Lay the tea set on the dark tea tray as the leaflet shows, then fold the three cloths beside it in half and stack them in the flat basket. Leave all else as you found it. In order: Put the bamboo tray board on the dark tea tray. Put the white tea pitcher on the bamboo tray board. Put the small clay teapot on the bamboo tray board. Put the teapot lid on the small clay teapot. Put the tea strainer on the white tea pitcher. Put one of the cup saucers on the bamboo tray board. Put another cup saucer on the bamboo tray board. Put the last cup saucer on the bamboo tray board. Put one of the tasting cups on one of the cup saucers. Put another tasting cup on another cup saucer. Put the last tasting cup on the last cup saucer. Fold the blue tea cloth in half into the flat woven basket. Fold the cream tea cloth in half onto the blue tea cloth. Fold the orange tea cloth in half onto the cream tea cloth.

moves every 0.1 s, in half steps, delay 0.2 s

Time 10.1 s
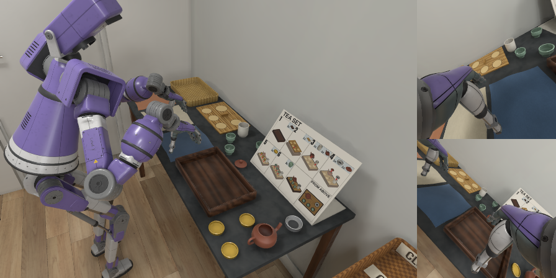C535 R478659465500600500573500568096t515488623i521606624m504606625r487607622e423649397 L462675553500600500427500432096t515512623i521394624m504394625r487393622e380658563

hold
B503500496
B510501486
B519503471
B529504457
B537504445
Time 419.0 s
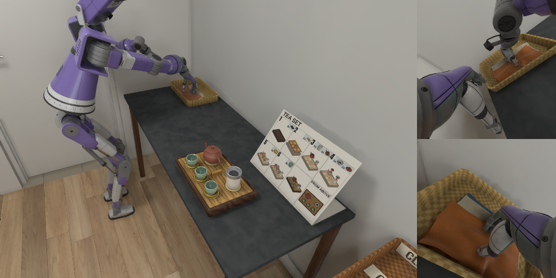C535 R467706683481598490587521544041t515519625i521574626m504575625r487576621e426633610 L414677696500600500411500454096t515512623i521394624m504393625r487393621e324656699

R502502501501500498500
hold
R505504503501500496500m500501500
R507504502503500495500
R507502502503500495500
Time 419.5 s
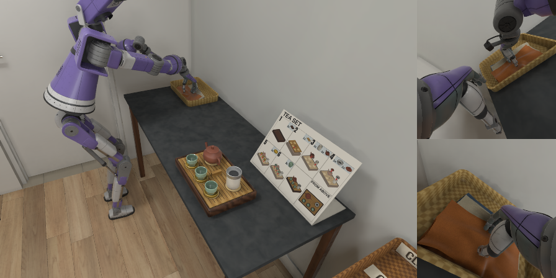C535 R467706684483598491587520545041t515519625i521575625m504575625r487576621e425633610 L414677696500600500411500454096t515512623i521394624m504393625r487393621e324656699

R509502502503500495500
R507504504
R507504504501500498500
R507502504503500495500
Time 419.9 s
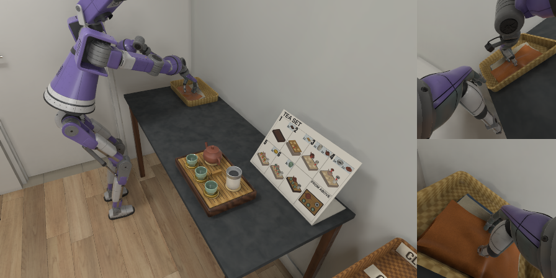C535 R469706684487599493588515545041t515519625i521574625m504575625r487576621e425633610 L414677696500600500411500454096t515512623i521394624m504393625r487393621e324656699

R507502502503500495500i500504501
R507504502503502495500
R507504502i500503500m499501501
R507504502501500498500
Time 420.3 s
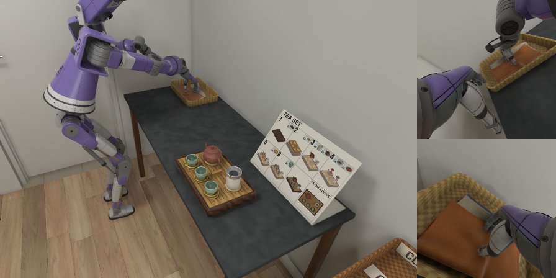C535 R470706685489599495588512545041t515519625i521575626m504575625r487576621e425634610 L414677696500600500411500454096t515512623i521394624m504393625r487393621e324656699

R509502502501500496500
R509504502501500496500m500501500
R509502502501500498500
R507502502501500498500
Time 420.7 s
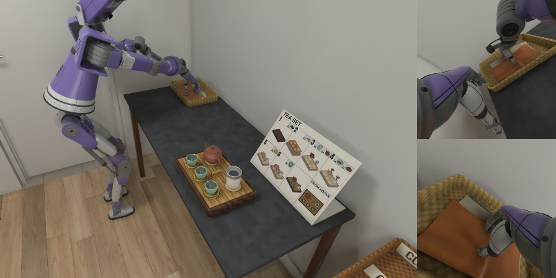C535 R472707686493600496589508545042t515519625i521575625m503575626r487576621e424633611 L414677696500600500411500454096t515512623i521394624m504393625r487393621e324656699

R507502502501500496500
R505502503501500498500
R502502501502500500500
Ri501501500m501501500
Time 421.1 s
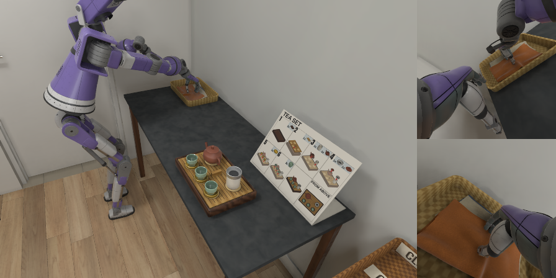C535 R474707687495600497589506545042t515519625i521576625m504575625r487576621e423633612 L414677696500600500411500454096t515512623i521394624m504393625r487393621e324656699

hold
hold
hold
Ri500500501
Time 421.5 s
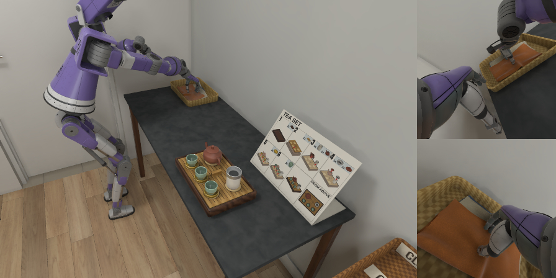C535 R474707687495600498589505545042t515519625i521576625m504575625r487576621e423633612 L414677696500600500411500454096t515512623i521394624m504393625r487393621e324656699

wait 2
R500498500500500498500m499501501
R498494500
R498486499501500498500
R497480497503500497500m500499500
R497478495503500495500i500499499
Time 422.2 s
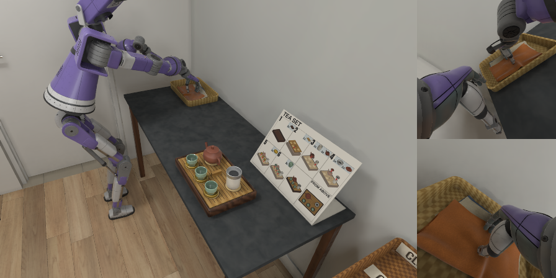C535 R474706687496600498589504545042t515519625i521575626m504576626r487576621e424634611 L414677696500600500411500454096t515512623i521394624m504393625r487393621e324656699

R497478497
R497476497501498498500
R497478497501498496500m500500499
R495482495501500496500
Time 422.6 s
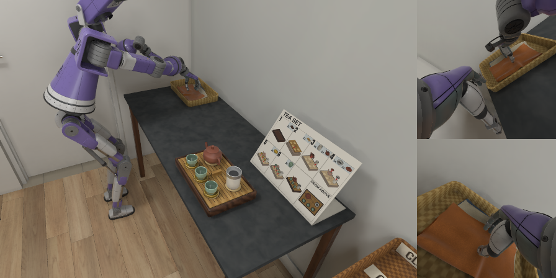C535 R473701686499600500589501545041t515519625i521574625m504575626r487576621e431634604 L414677696500600500411500454096t515512623i521394624m504393625r487393621e324656699

R495486497
R498490499
hold
hold
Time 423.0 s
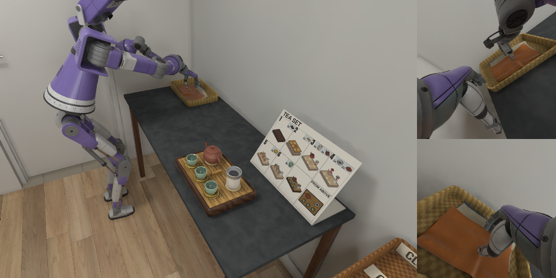C535 R472697686502600500589498545041t515519625i521574625m504575625r487576621e433634601 L414677696500600500411500454096t515512623i521394624m504393625r487393621e324656699

Rt500499500i500501500
R497496497t500494500i500507500m500506500r500506500
R496492491502500500500t500488500i500512500m500512500r500512500
R492484484t500484500i500516500m500516500r500516500
R488480476t500482500i500517500m500518500r500517500e525492469
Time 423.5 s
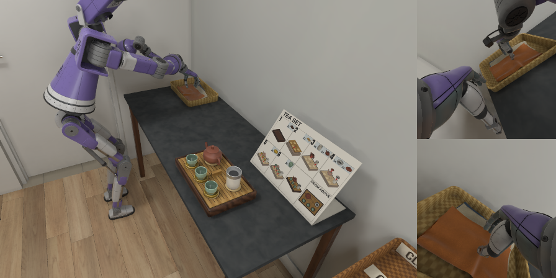C535 R472697685502600500589498545044t515517625i521576625m504576625r487577621e434634601 L414677697500600500411500454096t515512623i521394624m504393625r487393621e324656699

R487476474t500482499i499517500m500518500r500518500
R487474474500500500500t500487499i499510500m500513500
R485474473i500506499
R485474473i500502499
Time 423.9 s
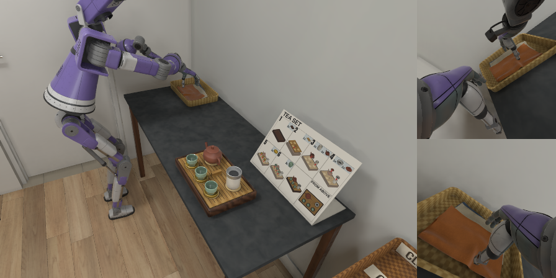C535 R470692681502600501589497545086t515497625i521598626m504597625r487597622e439633594 L414677696500600500411500454096t515512623i521394624m504393625r487393621e324656699

R485476473500500500500
R485476473
R486478470
R486480470
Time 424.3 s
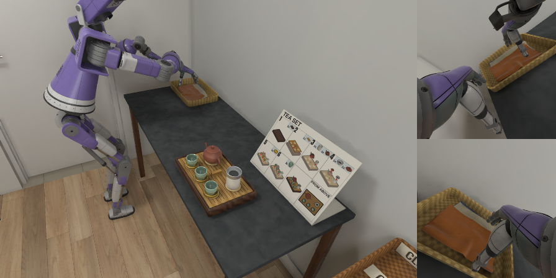C535 R467687675503600502589497545096t515490624i521603625m504604625r487604622e443632587 L414677696500600500411500454096t515512623i521394624m504393625r487393621e324656699

R484482469
R484486467
R483490465e513494470
R483490465499500502500
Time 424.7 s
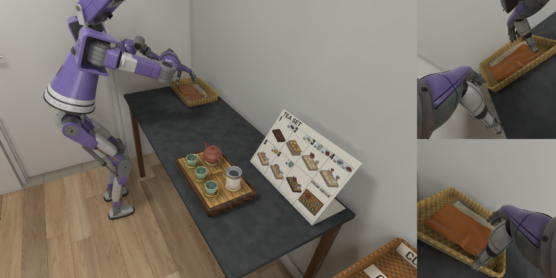C535 R463682667503600502589496545096t515490624i521604624m504604625r487604622e446631578 L414677696500600500411500454096t515512623i521394624m504393625r487393621e324656699

R483492465
R485492465499500502500
R485492465
R484492467
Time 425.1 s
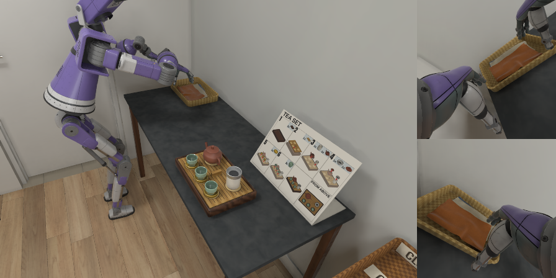C535 R459680660502600502589497545096t515490624i521604624m504604625r487604622e448631571 L414677696500600500411500454096t515512623i521394624m504393625r487393621e324656699

R484494467499500502500
R485494467
R487494472
R490496478
